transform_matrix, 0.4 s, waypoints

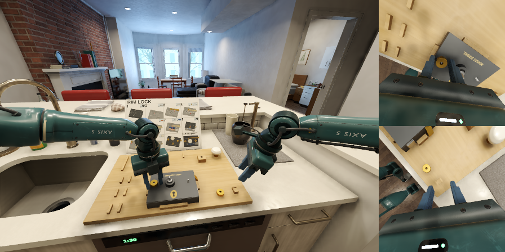R 452 -237 1025, 23 25 -94, 90 -42 11, 41. L 488 68 977, 0 -1 -100, 32 -95 1, 34. Base. Camera 121 -12 1359, 90 -11 -41, -13 -99 0
right matrix: 0.368 0.901 0.228 0.452 0.872 -0.420 0.252 -0.237 0.323 0.106 -0.940 1.025; gripper: 0.041
left matrix: 0.947 0.322 0.001 0.488 0.322 -0.947 -0.013 0.068 -0.003 0.013 -1.000 0.977; gripper: 0.034
base: 0.000 0.000 0.000

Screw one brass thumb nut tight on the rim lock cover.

right matrix: 0.368 0.901 0.228 0.452 0.872 -0.420 0.252 -0.237 0.323 0.106 -0.940 1.024
left matrix: 0.345 0.939 0.002 0.488 0.939 -0.345 -0.007 0.067 -0.006 0.004 -1.000 0.978
